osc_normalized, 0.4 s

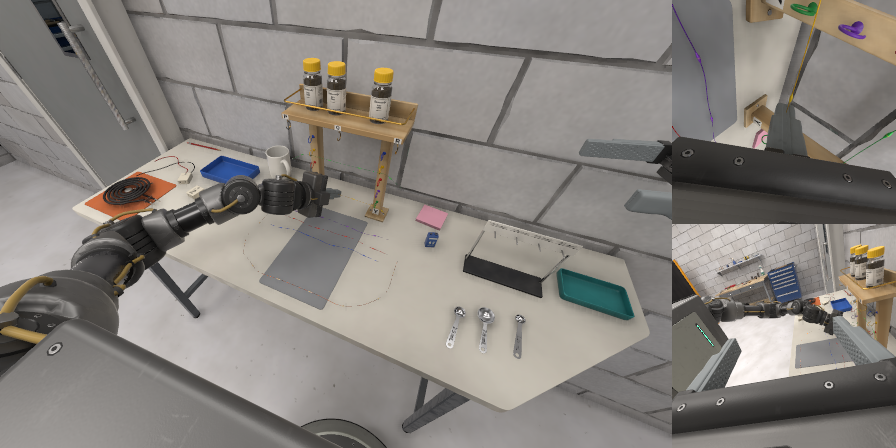R 463 -175 406, -8 99 -7, 99 7 -9, 110. L 672 238 89, 80 -38 -47, 50 -2 87, 0. Camera 125 29 577, 64 25 -72, 36 -93 0

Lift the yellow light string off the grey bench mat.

[0.000, 0.000, 0.000, 0.000, 0.000, 0.000, -1.00, -0.034, -0.004, 0.097, -0.005, -0.180, 0.001, 1.00]
